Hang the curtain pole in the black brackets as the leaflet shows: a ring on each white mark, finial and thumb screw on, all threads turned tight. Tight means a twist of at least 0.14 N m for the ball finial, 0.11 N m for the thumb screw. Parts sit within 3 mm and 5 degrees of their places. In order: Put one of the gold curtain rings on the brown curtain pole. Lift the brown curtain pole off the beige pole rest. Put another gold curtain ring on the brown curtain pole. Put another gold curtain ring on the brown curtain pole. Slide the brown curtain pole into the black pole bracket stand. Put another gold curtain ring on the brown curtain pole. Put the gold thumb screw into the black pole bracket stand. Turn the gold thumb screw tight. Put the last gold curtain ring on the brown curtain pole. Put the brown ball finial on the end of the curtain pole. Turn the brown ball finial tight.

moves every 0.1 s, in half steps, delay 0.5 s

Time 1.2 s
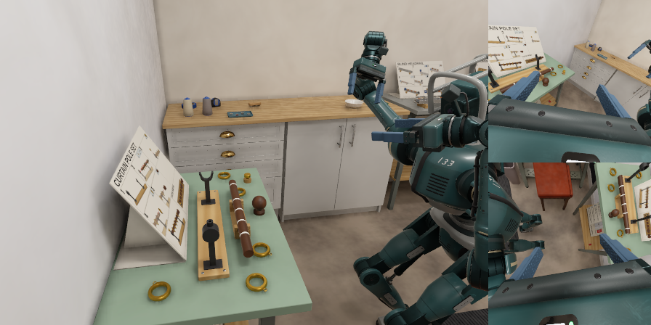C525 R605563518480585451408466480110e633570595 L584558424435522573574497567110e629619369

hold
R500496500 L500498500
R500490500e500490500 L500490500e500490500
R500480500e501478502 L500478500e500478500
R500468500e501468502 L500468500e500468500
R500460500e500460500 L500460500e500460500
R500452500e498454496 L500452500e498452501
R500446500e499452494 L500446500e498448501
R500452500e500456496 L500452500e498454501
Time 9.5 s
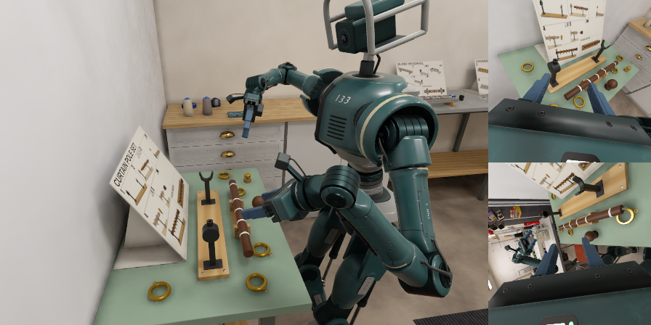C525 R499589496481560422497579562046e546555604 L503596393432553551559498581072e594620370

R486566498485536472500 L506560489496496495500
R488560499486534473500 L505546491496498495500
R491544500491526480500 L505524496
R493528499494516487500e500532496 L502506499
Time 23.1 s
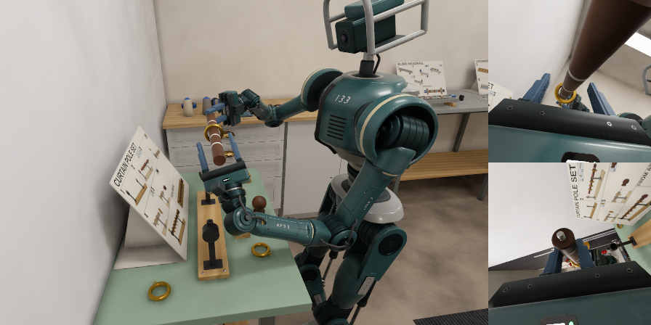C525 R470568482440506420510599499027e531599584 L478567429468429563595473517072e562632419

R505562526499500498500e527492512 L495544415441476485500
R503538516 L475552424440474483500
R501516506499500498500 L451558439441470480500
L436568450445470479500
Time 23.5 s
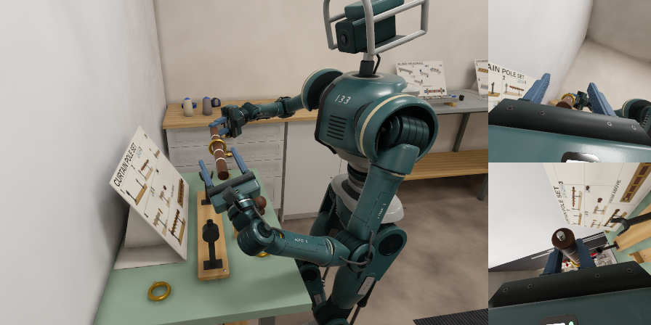C525 R471585493440507420511599500027e546592597 L481573413457453577590475535072e567631400

R500500500 L430578457450472476500
L434586464457480477500
L441592471465488476500
L446596478473492475500e464484498
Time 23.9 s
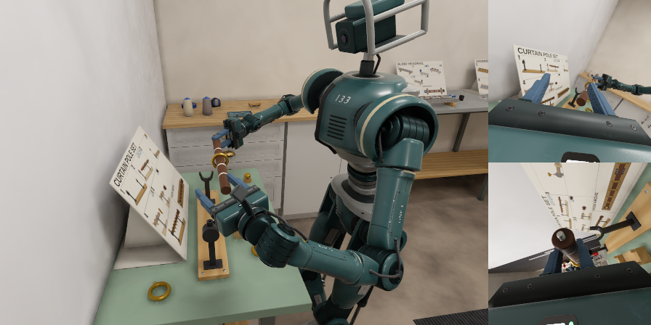C525 R471597498440508421512599501027e552590600 L477584394436500577577487563072e573621374

L449598479476494476500e459486507
L452594482479494477500e458486508
L457588482479496478500e456484509
L465574485483496481500e459486512
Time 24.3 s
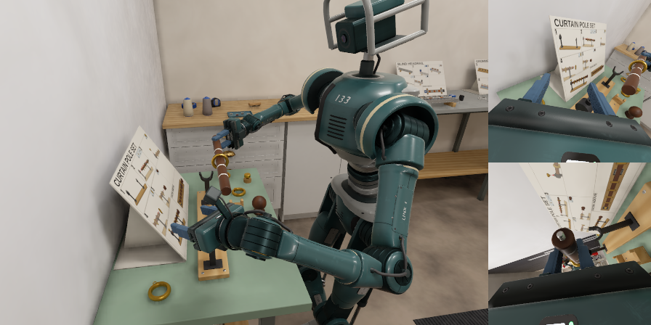C525 R471597498440508421512599501027e552590600 L463602386429535561565498576072e569614367

L474552490487496486500
L485530496492498492500
hold
L500502500
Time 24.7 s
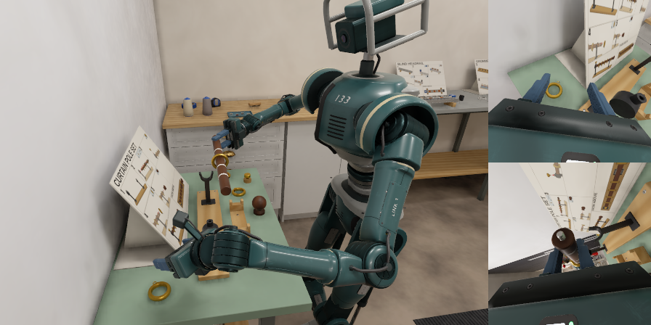C525 R471597498440508421512599501027e552590600 L453623381435556551562499579072e560610368

hold
hold
hold
L493518503
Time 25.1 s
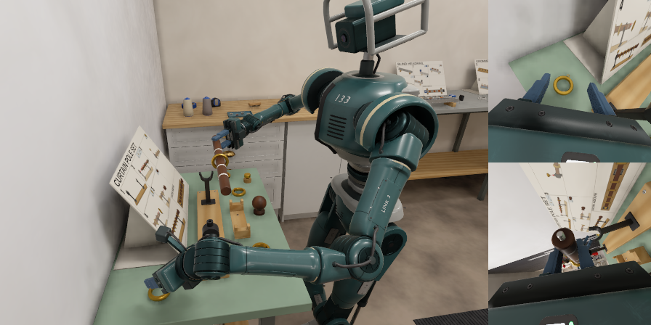C525 R471597498440508421512599501027e552590600 L450630379439564547561500579072e555609370

L484536507
L478548510
L478550510
L484546507
L487538506
L492530501
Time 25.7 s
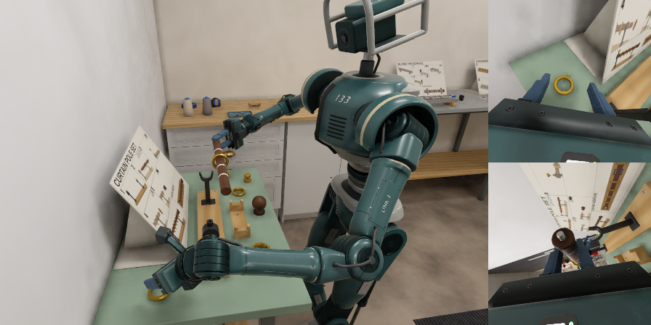C525 R472597498440508421512599501027e552590600 L449633380439564547561500579072e554609371

L496522502
L500512500
L500508500499500498500
hold
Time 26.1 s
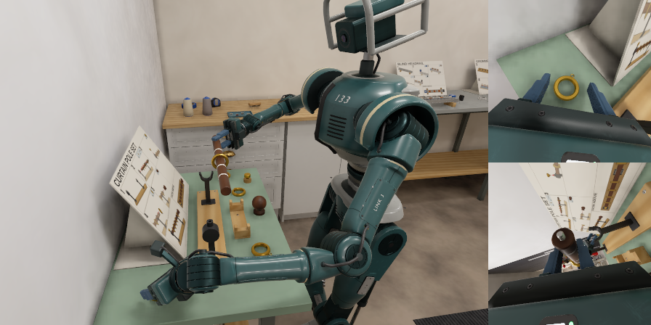C525 R471597498440508421512599501027e552590600 L445642381439564547561500579072e551610375

hold
hold
hold
hold
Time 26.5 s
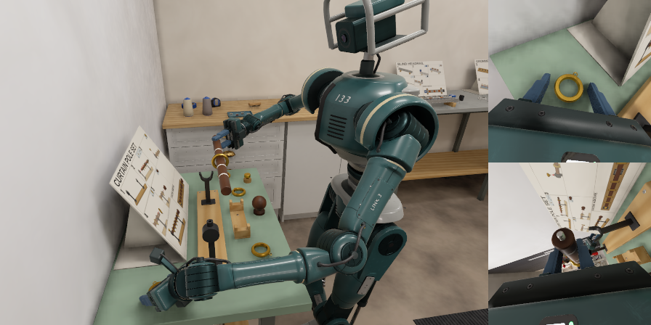C525 R472597498440508421512599501027e552590600 L444646382438563547561500580072e550610376

L500506500499500498460
L500506500499500498460
L500508500499500498460
L502506499500500500460
L503506501500500500490
L503508501499500498490
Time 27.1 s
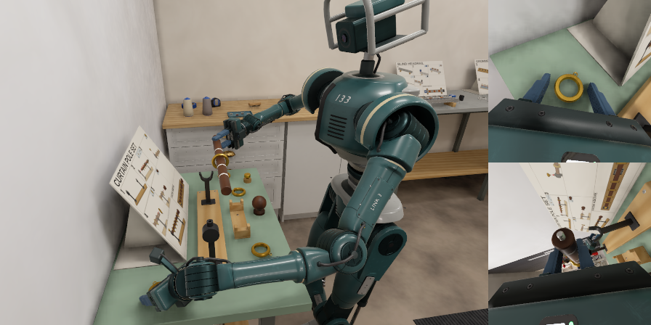C525 R472597498440508421512599501027e552590600 L444646382439564546561500580072e550610376

L503494501501500497490
L503472501501498497500
L504446500504494494500
L510434502507486486500e505492487
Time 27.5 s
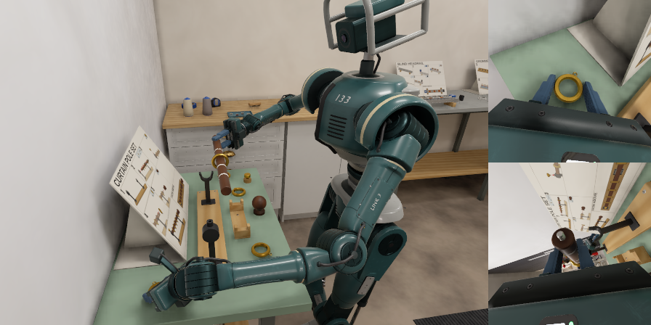C525 R472597498440508421512599501027e552590600 L444646382439564546561501580053e550610376

L516428506512476477500
L522424510517464470500
L530416513521456464500
L534410513525452458500
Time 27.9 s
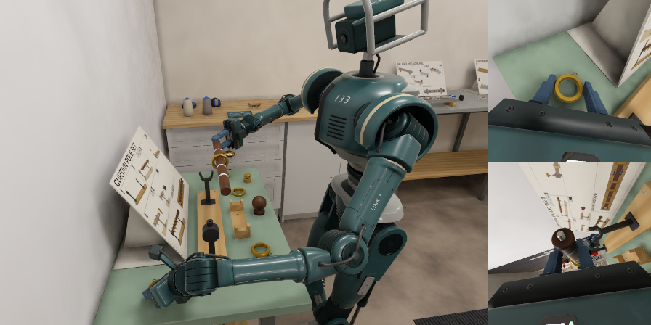C525 R471597498440508421512599501027e552590600 L444642382439565546560499580053e550610375

L535406515527450453500e472468495
R498500501 L535402515527448453500e461464502
L536408517525448454500
L538416516525448454500e463452497
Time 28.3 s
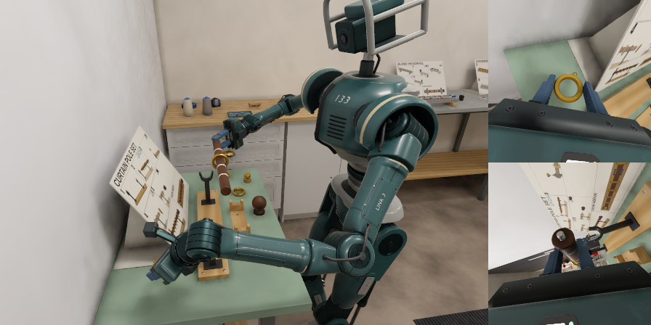C525 R471597498440508421512599501027e552590600 L449624384443572539535477591053e552606370

L540432517525450452500e475442483
L543448518526450451500e488440473
L545468517524450450500e498446470
L545482517523452448500e503452472
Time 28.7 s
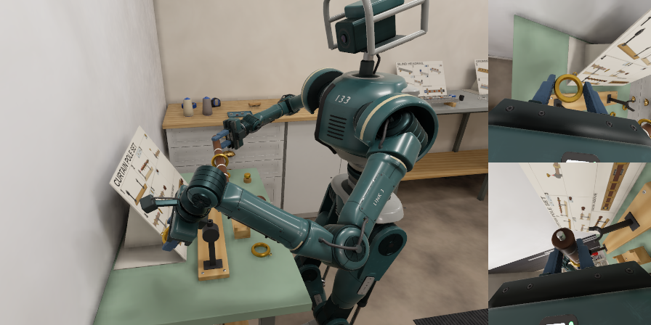C525 R471597498440508421512599501027e552590600 L456603387454582535488455588053e545599370

L545496517525452447500e510460474
L548506518525452447500e516468473
L550512519522454446500e523474472
L550516519522454446500e525474472
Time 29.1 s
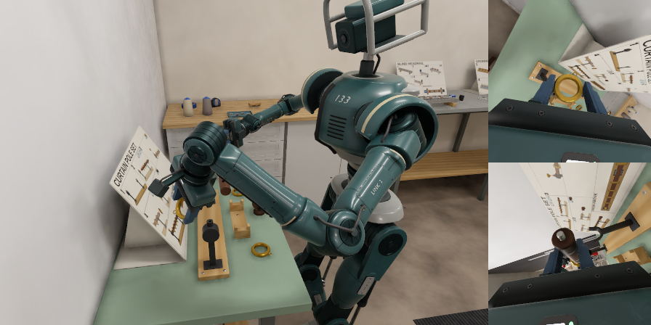C525 R471597498440508421512599501027e552590600 L464592391468588536447452569053e542590366

L548520520522454446500e526484475
L547520521523454448500
L542518525520458452500
L534514531516464458500
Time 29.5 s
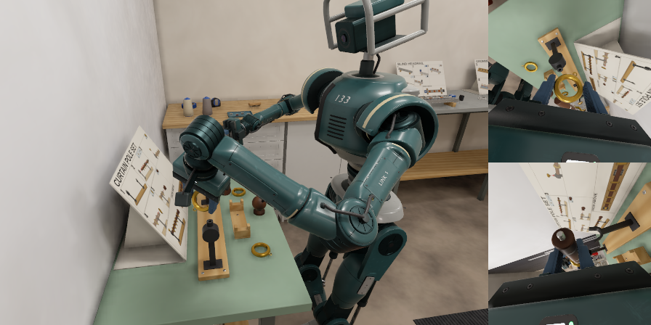C525 R471597498440508421512599501027e552590600 L475592395491588546409474532053e545580359

L522510539513474470500
L511506543508486483500
L502502534503494492500
L499500518501498497500
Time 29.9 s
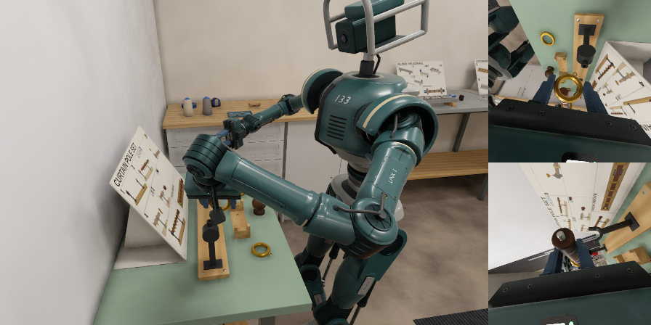C525 R471597498440508421512599501027e552590600 L484596399504581558400504501053e550579355

hold
hold
hold
hold
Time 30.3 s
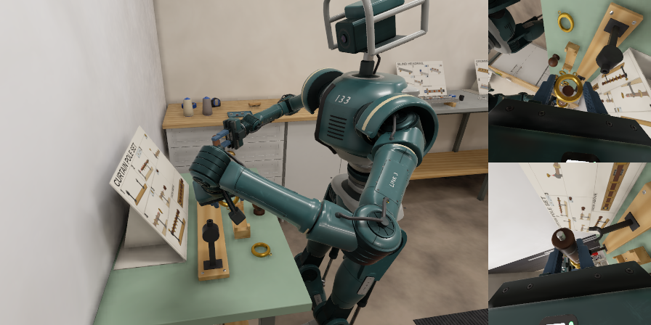C525 R471597498440508421512599501027e552590600 L488598408509575566404524486053e552582355

R501498493 L495504509
R502498486 L490506517
R503498481496500500500 L490504522
R504498481 L493502523501498502500
R504498479 L497500528
R504498474 L496500530
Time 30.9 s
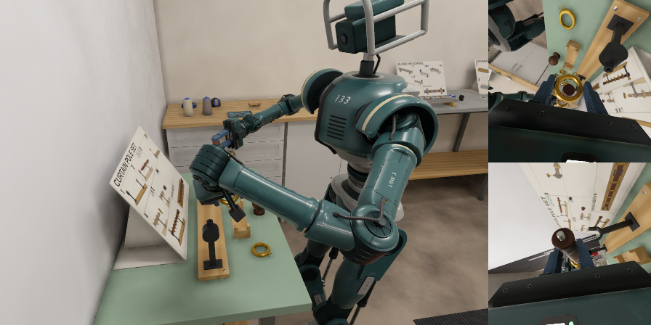C525 R471597498440508421512599501027e552590600 L488598409509575566404525486053e551582356

R506500464 L495500542
R506498456 L493502553
R508498455 L492502556
R508498459 L493502549
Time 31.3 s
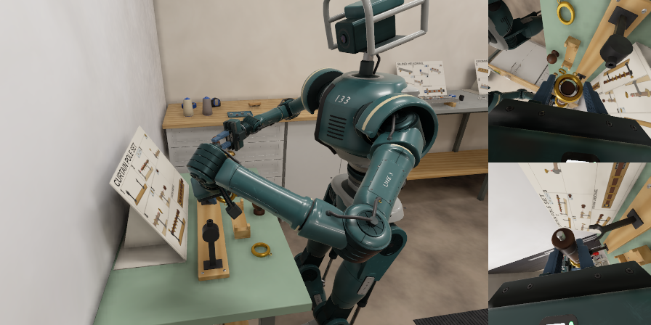C525 R472597494440507421512599500027e551597596 L486599414508574566404524485053e548583358

R506500469 L494500536
R504498481 L497500523
R502498490e495502494
Re496496502 L502500504
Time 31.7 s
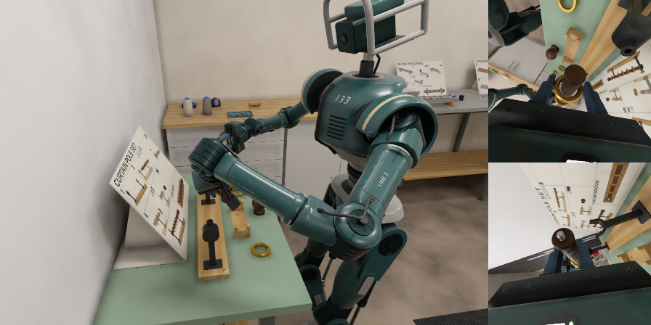C525 R473597487439508421513599500027e550605591 L484599422508575566404524485053e545584360

hold
hold
hold
hold
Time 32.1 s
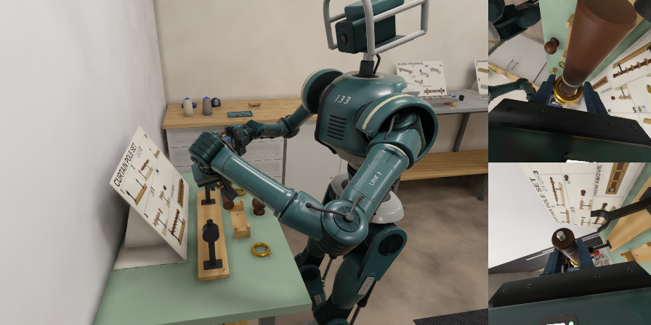C525 R474597480439507421513599500027e549612583 L483599431508574566404524485053e542585364

hold
L496500521
L495500542
L493500549
L494500544
L497500532
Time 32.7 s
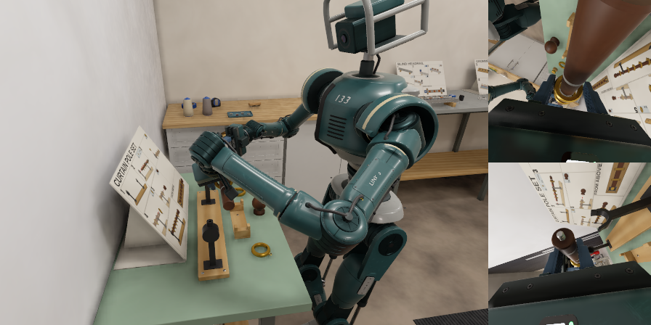C525 R474597480440507421513599500027e548612584 L483599431508574566404524485053e542585364

L497500519
L500498509
hold
L500500500
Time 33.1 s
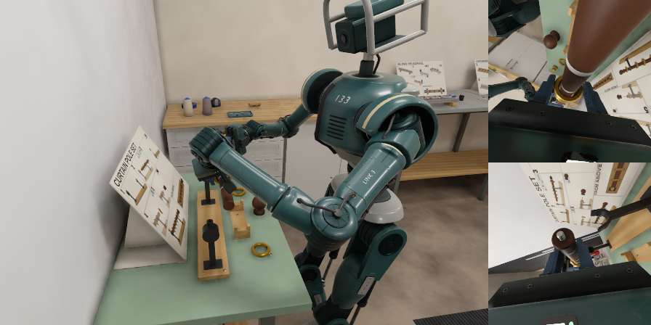C525 R474597480440507421513599500027e548612584 L482599439508575566404524485053e538585367

hold
hold
hold
hold
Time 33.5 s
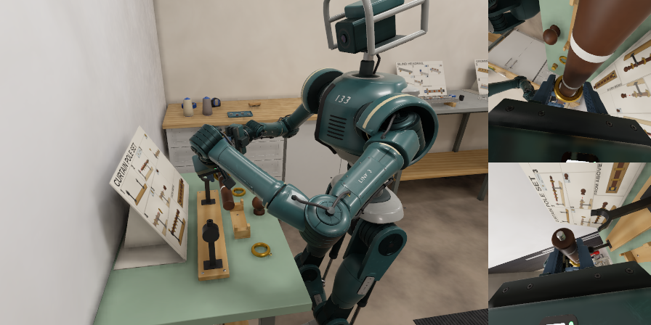C525 R474597480440507421513599500027e548612584 L481599443508574566404524485053e536585370

L503500481
L505498463
L507498453
L508498455
L506500464
L503500477
L501500488
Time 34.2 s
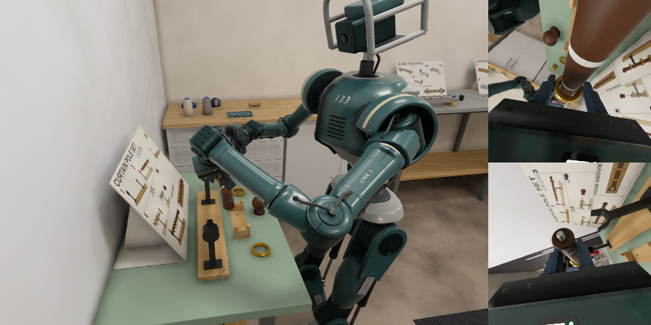C525 R474597480440507421513599500027e548612584 L482599439508574566404524485053e538585368

hold
hold
hold
hold
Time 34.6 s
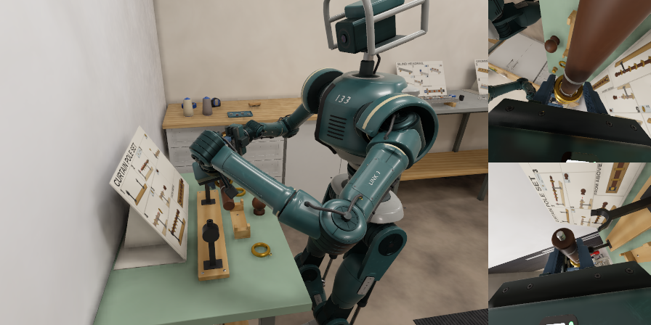C525 R474597480440507421513599500027e548612584 L483599431508574566404524485053e542585364

hold
hold
L500500500500500500519
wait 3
R498498514 L502500486
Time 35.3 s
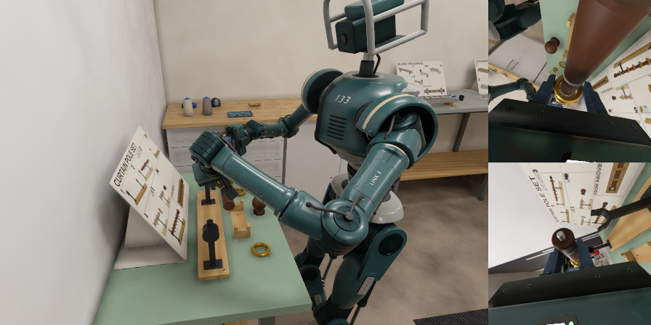C525 R474597480440507421513599500027e548612584 L483599431508574566404524485053e542585363

R494498540 L505500463
R489492564 L511500436498502501500
R483480580 L517502416496504502500
R476456570500502500500 L531510416492514506500
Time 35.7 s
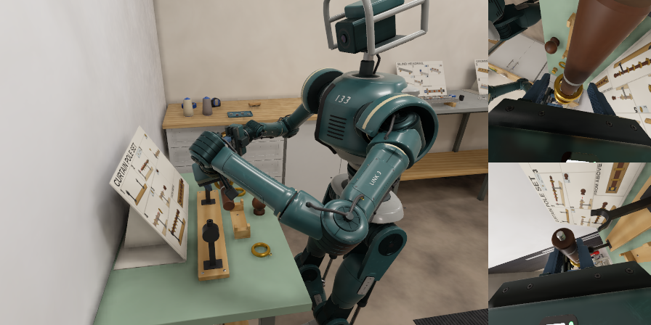C525 R474597480440507421513599500027e548612584 L483599430508574566404524485072e542585363

R473428538e480416533 L547522438482530513500
R474412511 L559534461474542520500e530498480
R476408500 L567540479469550523500e529502483
R479416498 L566540490468552525500
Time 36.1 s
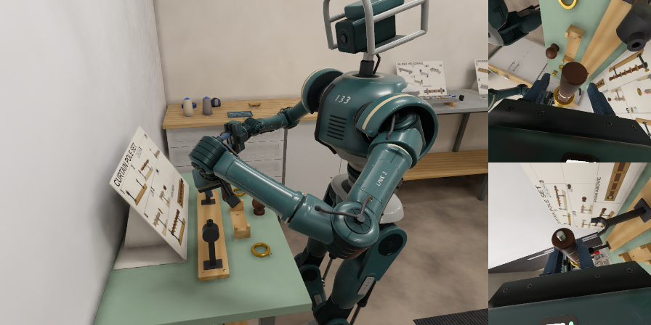C525 R472595492440507420512599499027e550597596 L486599418508575565404523486072e547583358

R482432499 L558538498468554527500
R488458499 L548538500470556526500
R496482500496500500500 L538536503471556528500
L529536507474556529500
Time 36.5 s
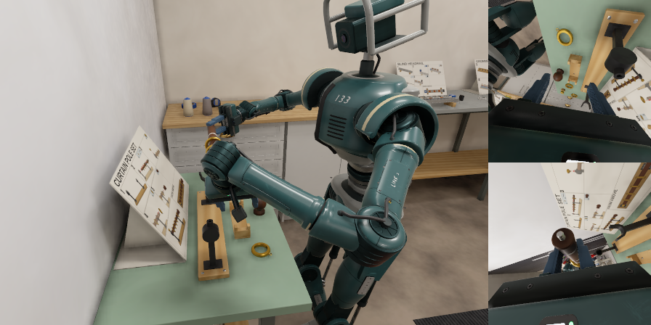C525 R467581497439508421513599500027e547585600 L496605409513585551401512506072e553582354

L520534511475556528500
R500498500 L510534513478556529500
L503532516480558529500
L499532518482558528500
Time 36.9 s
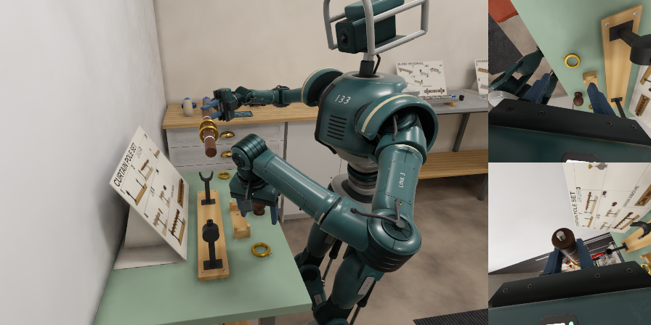C525 R464568497440508421513599500027e541580599 L509614409508598520413497550072e559582351

L498530521483556530500
L496526519484552527500
L497522517486544524500
L498518514490534517500
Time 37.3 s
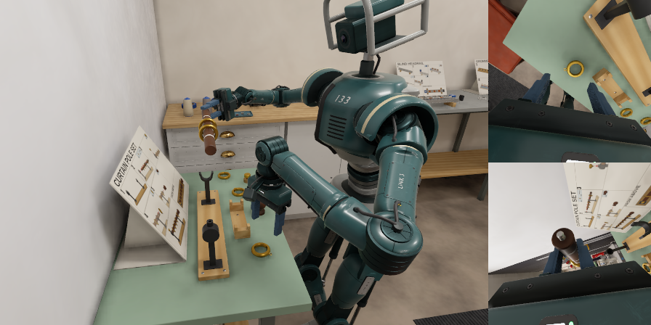C525 R464568497440507421513599500027e541580599 L511621411494600504438493578072e560583351

L500512509492524512500
L499506507496514506500
hold
hold
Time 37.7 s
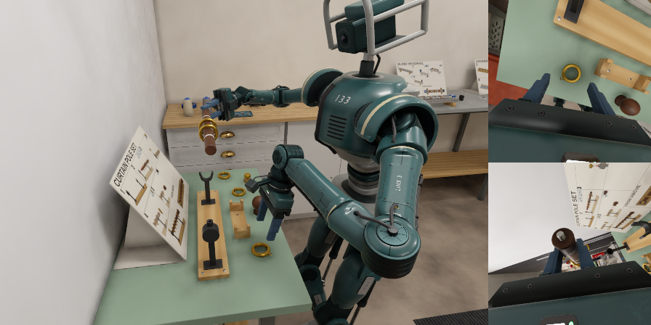C525 R464568497440507421513599500027e541580599 L510627415474596497476497597072e560586352

hold
hold
hold
L495520498
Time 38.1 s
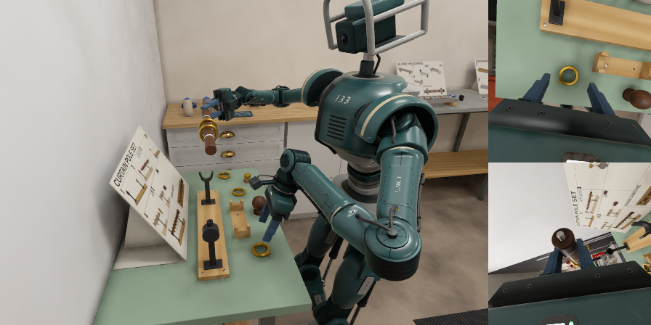C525 R464568497440507421513599500027e541580599 L510629417466594497492501600072e562587352

L488538499
L487550499501498502500
L485552500
L487548501
L491538500
L494528501
L498522501
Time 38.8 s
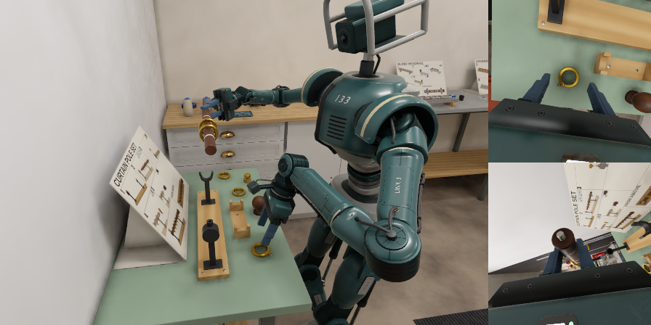C525 R464568497440507421513599500027e541580599 L508635417466594497492500600072e563590353

L500512500
hold
hold
hold
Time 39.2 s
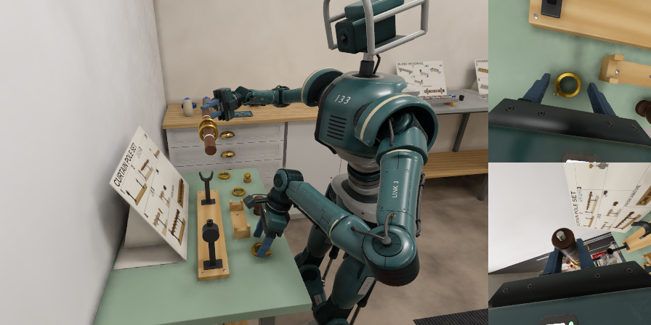C525 R464568497440507421513599500027e541580599 L506644416466594497491500600072e563593354

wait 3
L500500500500500500460
L500500500500500500460
L500500500500500500460
L500500500500500500460
L500500500500500500490
